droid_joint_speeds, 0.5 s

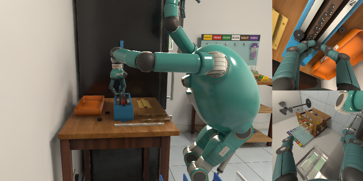R joints 160 -4 41 79 2 115 26, 120 -243 624, -49 -50 -71, 70 26 -66, 126, tips 0 -75 146, 12 74 147, -12 74 147. L joints 111 41 -69 77 -89 95 103, 571 59 100, -1 0 -100, 74 68 0, 14, tips 0 16 145, 12 -14 146, -12 -15 146. Torso joints 394. Base. Camera 386 1253 381, 6 -97 -21, -100 -7 1

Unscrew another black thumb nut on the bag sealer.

[0.00, 0.00, 0.00, -0.01, 0.00, 0.00, 0.00, 0.00, 0.000, 0.000, 0.000, 0.000, 0.000, 0.000, 0.000, 0.000, 0.000, 0.02, 0.03, -0.04, 0.04, 0.02, -0.03, 2.02, 0.88, 0.000, 0.032, 0.012, 0.000, -0.023, 0.008, 0.000, -0.026, 0.008, -0.001, 0.000, 0.000, 0.000]
